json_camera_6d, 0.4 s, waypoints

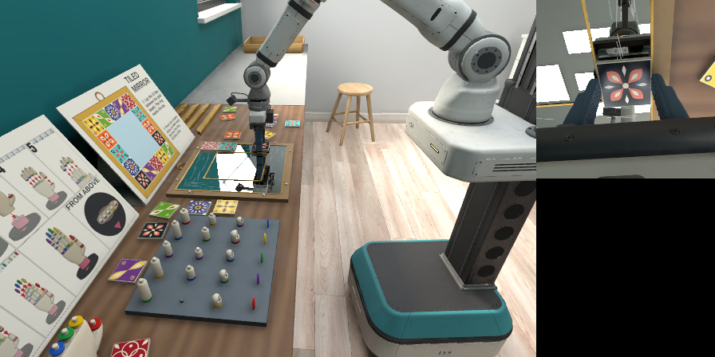R -25 -116 1074, 3 85 53, 11 -53 84, 55. Base. Camera 502, -3 -85 -53
{"arm": {"position": [-0.025, -0.116, 1.074], "rotation": [-0.993, -0.033, 0.112, 0.112, -0.531, 0.840], "gripper": 0.055}, "base": [0.000, 0.000, 0.000]}

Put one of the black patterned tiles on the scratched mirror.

{"arm": {"position": [-0.025, -0.112, 1.076], "rotation": [-0.993, -0.033, 0.110, 0.111, -0.528, 0.842], "gripper": 0.048}, "base": [0.000, 0.000, 0.000]}
